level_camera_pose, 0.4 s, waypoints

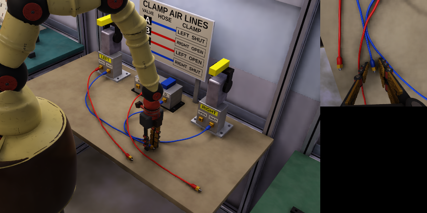R 14 1020 1075, 1 100 0, 71 -1 71, 32. Base. Camera 1901, 3 60 80, 100 -5 0
R503755519501600500571499571032 B500500500

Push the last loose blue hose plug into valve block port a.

R502755520501600501571499570032
